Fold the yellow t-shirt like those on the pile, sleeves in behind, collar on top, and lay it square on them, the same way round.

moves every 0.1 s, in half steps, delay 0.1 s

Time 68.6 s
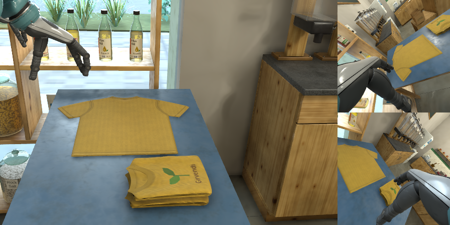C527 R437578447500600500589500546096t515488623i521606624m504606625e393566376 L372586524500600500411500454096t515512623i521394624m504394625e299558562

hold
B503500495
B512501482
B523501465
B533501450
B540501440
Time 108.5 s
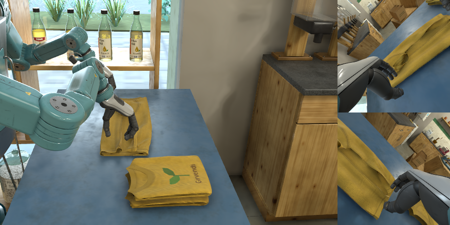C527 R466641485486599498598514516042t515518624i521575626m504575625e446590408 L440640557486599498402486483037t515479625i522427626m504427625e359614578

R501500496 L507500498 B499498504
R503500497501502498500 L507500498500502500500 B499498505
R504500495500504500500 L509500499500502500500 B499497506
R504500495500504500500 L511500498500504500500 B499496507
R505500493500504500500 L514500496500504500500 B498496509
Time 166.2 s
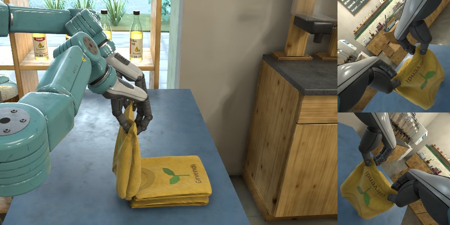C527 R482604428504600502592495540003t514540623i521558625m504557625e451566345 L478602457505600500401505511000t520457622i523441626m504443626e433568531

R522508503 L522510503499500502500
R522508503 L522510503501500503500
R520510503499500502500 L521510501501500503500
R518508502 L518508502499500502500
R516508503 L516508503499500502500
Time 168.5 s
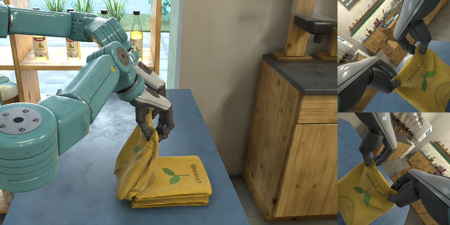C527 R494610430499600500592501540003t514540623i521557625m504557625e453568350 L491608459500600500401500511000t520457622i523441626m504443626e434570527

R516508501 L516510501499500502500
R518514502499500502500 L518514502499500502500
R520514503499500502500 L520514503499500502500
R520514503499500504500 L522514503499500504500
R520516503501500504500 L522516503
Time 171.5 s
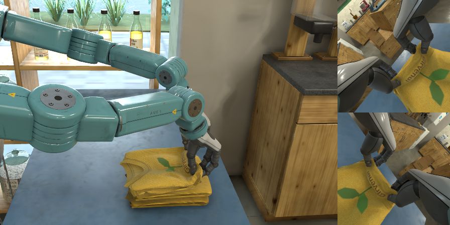C527 R523636435479598497590520539003t514539623i521557625m504557625e453575384 L520637463480598497403480511000t520457622i523441626m504443626e441577500

hold
hold
hold
R503502499501500498500 L502500501
R506502500 L506500502499500497500
R508502501501500498500 L508500501
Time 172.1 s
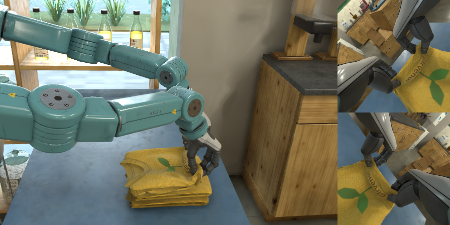C527 R523637435480598497590519540003t514539623i521557625m504557625e453575383 L520637463480598498403480511000t520457622i523441626m504443626e442577499

R509500503501500496500 L508502503499500497500
R508502503 L508500501501500496500
R506502500501500498500 L506500500
R504500501 L504500499501500498500
R504500499501500498500 L504502501t500472485
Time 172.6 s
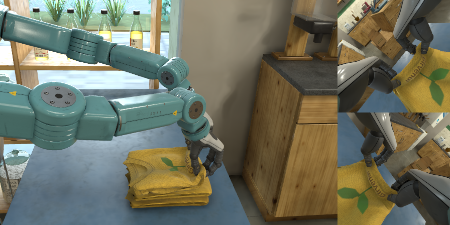C527 R525637435482598498590517540003t514539623i521557625m504557625e453575386 L522637464482598498402483511000t520457622i523441626m504443626e442577498

R504500501501500496500t504524489i499483493m501491496 L504500501499500496500t499479491i497520492m501509495
R504500499500500494500t502508498i500494498m500498499 L504500499500500494500t497495498i498509496m500503497
R504500499500500494500t501495501i501502500m500503500 L504500499500500494500t496508502i499500499m500496499
R506498502500500494500t501495501 L506498502500500494500t495508502i499501499m500498500
R506498502500500494500t500491501i500506500m500506500 L506498502502500494500t496511501i499496500m500494500
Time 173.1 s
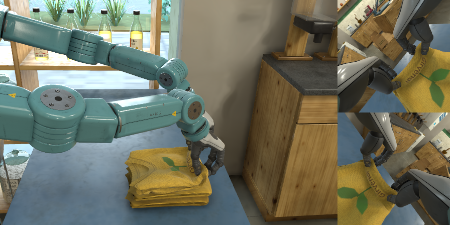C527 R527637435486599499591513540008t515537624i521559625m504559625e453576384 L524637464486599498402487511006t517462624i521441625m504441625e441578499

R506498502502500494500t500494500i500503500m500503500 L506500502502500494500i500497500m500497500
R504500499502500494500t500492500i500506500m500505500 L504500499500500494500t499507500i500494500m500495500
R504500499500500494500t500498500i500502500m500502500 L504498499500500494500t500501500i500498500m500498500e500496513
R504500501500500494500t500496500i500504500m500505500 L504498499501500492500t501503500i500495500m500495500
R506498500501500492500t500498500m500503500 L506498502501500492500t501501500i500498500m500498500
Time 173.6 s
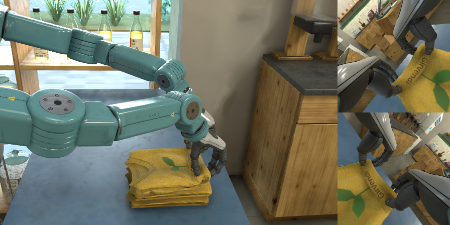C527 R528637436492600499591508540022t515528624i521565625m504565625e453577382 L525636464492600499401492511021t514472624i521436625m504436625e441578501

R506498500501500492500t500496500i500505500m500505500 L506500502500500494500t501505500i500495500m500495500
R504500501502500494500t500498500i500502500m500502500 L504500499500500494500t500502500i500498500m500498500
R504500499502500494500t500495500i500505500m500505500 L504500499500500494500t500506500i500495500m500495500
R506500500500500494500t500498500i500502500m500502500 L506500502502500494500t500502500i500498500m500498500
R506500500500500494500t500495500i500505500m500505500 L506498502502500494500t500506500i500494500m500494500
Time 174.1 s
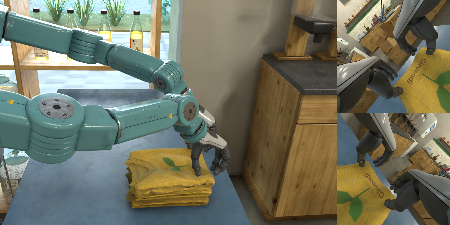C527 R530636436498600500592501540033t515523624i521571625m504571625e453578379 L527636464498600499401499511032t515477624i521430625m504429625e441578504

R504500501500500494500t500496500 L504498499500500494500t500504500m500496500
hold
Li500499500
hold
hold
R500494500e503490497 L500494500
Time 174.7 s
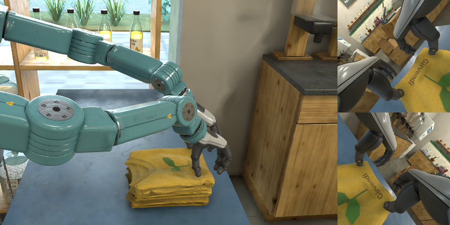C527 R531636436502600500592498540041t515519624i521575625m504575625e453578378 L528636464502600499401502511041t515481624i521425625m504425625e440579504

R500486500e504486495 L499488502
R501482498 L499482502
R499480497t500499500i500501500m500501500 L499482502t500501500m500499500
R499478497 L498480499
R499476497t500498500i500502500m500502500 L497478501t500503500i500498500m500498500
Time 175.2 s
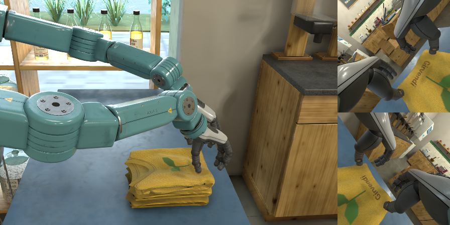C527 R531632435502600500592498540042t515519624i521575625m504576625e454576377 L528632465502600500401502511042t515482624i521425625m504425625e441577506

R494476498t500497500i500502500m500502500 L495474502m500498500
R495474496i500502500m500502500 L492472504i500498500m500498500
R494472494t501497500i500503500m500503500 L490472503t500503500i500497500m500497500
R490470492 L490472503t500502500
R486470493500502500500t500496500i500504500m500503500 L488472504t500504500i500496500m500496500
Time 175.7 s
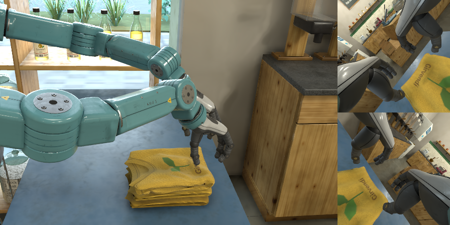C527 R529626434502600500592498540049t515515624i521579625m504579625e455573373 L526625465502600500401502511049t515485624i521422625m504421625e440575509

R486470491500504500500t500498500i500502500 L483472505500498500500t500502500i500498500m500498500
R482472490502506501500t500496500i500504500m500504500 L479472505501496498500t500504500i500496500m500496500
R479472488502506501500t500498500i500502500m500502500 L477472507501496498500t500502500i500498500m500498500
R475472487501504498500t500495500i500504500m500504500 L472472507500496500500t500505500i500496500m500496500
R471472486501504498500t500498500i500502500m500502500 L468472506t501502500i500498500m500498500e491484531
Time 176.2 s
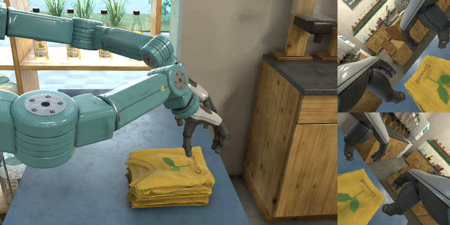C527 R524618432502600501593497536057t515511624i522583625m504583625e455570366 L521618467503600500400503509057t515489624i521417625m504417625e439572516

R468476482500506500500t500495500i500504500m500505500e498484463 L463474508500498500500t501505500i500495500m500496500
R464476481500506500500t500498500i500502500m500502500 L461476510500496500500t500502500i500498500m500498500
R459478479500506500500t500495500i500505500m500504500 L456480510500496500500t500505500i500495500m500495500
R457480479t500497500i500503500 L452480509500496500500t500503500i500498500m500497500
R453482477500504500500t500495500i499505500m500505500 L448482509500496500500t500505500i500496500m500496500
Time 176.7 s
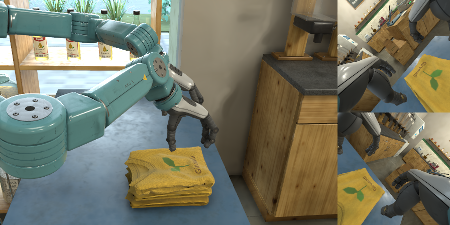C527 R515611427504600501595496531068t515505624i522589626m504588625e454567355 L510611469504600500400504505068t515495625i521411625m504411625e436570525

R451482477500506500500t500497500i499502500m500503500 L445484511t500503500
R447484475500506500500t500496500i500504500m500504500 L443486512500498500500t500504500i500495500m500496500
R445486475499506502500 L441486511500496500500i500497500
R443490474499504502500t500496500i500504500m500504500e485490463 L439488511t500504500i500496500m500496500e479490531
R441492475500504500500e485490463 L437490510502498501500m500497500e479490531
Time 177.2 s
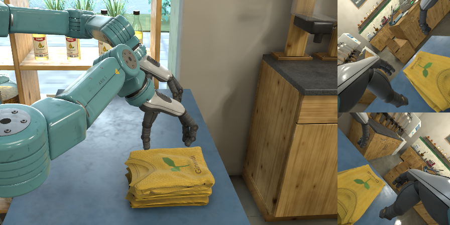C527 R501607420504600501596496527079t515500624i521594626m504594625e451566345 L495607472505600500400505502078t515500625i521406626m504406625e430569534

R441494475500504500500t500496500i500504500m500504500 L437492512502498501500t500504500i500496500m500496500e477496530
R443496476500504500500 L437496512500496500500e477498528
R445494476500504500500t500496500i500504500m500504500 L439496511t500504500i500496500m500496500
R443496476499504502500 L440496509
R447496477499504502500t500497500i500503500m501504500 L444496508499498502500t500503500i500497500m500496500
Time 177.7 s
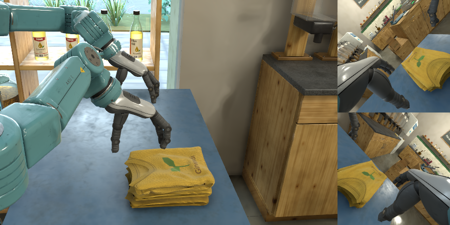C527 R486605414505600501597494523091t515494624i521600626m504599625e447565335 L479605475506600500400506500090t515506625i521400626m504401625e424568542

R450498480t500497500i500502500 L446498509t500503500i500498500m500497500
R453500482500502500500t501497499i500503499m500504500 L451500508502498501500t500503499i500497499m500496500
R457500483500502500500 L455500508502498501500t500503499m500497500
R463500485500502500500t500497499i500503499m500504500 L460500505500498500500t500503499i500497499m500496500
R470500489499502502500 L467500503
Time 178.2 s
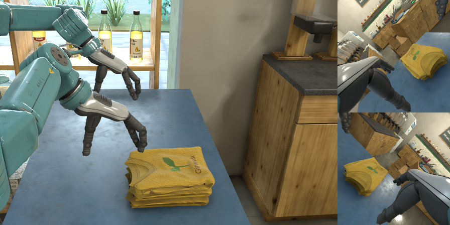C527 R473605409506600502598494521096t515490624i521602626m504604625e444565329 L465605477506600501400506498096t515510624i521398626m504396626e419568547

R483500494 L482500502
R494500498t500499500
L500500500
hold
hold
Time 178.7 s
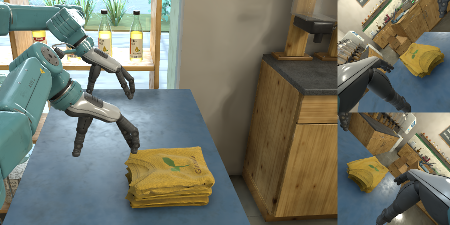C527 R470605407505600501598495520096t515488623i521606624m504606625e443566328 L462605477506600500400506498096t515512623i522395624m504394626e418568548

hold
hold
hold
hold
hold
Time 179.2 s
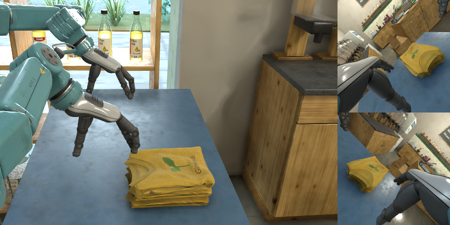C527 R470605407505600501598495520096t515488623i521606624m504606625e443566328 L462605477506600500400506498096t515512623i522395624m504394626e418568548

hold
hold
hold
hold
hold
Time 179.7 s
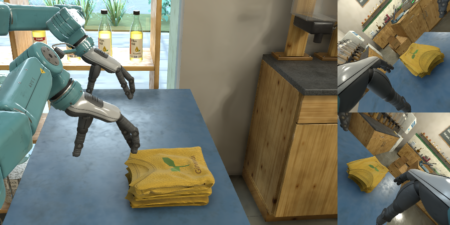C527 R470605407505600501598495520096t515488623i521606624m504606625e443565328 L462605477506600500400506498096t515512623i522395624m504394626e418568548

done
